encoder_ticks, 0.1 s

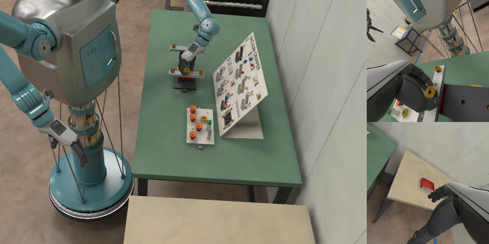R joints 9 143 -42 129 -30 5 156, 338 -455 1153, 0 0 -100, 100 0 0, 96, tips 15 -12 123, 21 106 124, 4 106 125. L joints 81 66 -100 95 -57 66 86, 374 305 981, 0 0 -100, 31 95 0, 28, tips 15 -25 124, 22 -68 125, 4 -68 126. Torso joints 415. Base. Camera 973 -1061 2198, -27 63 -72, 88 47 8
2155,3673,1571,3516,1709,2103,3825,96,15,-12,123,21,106,124,4,106,125,2967,2803,908,3126,1401,2801,3028,28,15,-25,124,22,-68,125,4,-68,126,415,0,0,2048

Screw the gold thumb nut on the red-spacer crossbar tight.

2154,3673,1572,3515,1709,2103,3825,96,15,-12,123,21,106,124,4,106,125,2969,2796,910,3119,1401,2817,3012,21,15,-31,123,21,-64,124,4,-66,125,415,0,0,2048
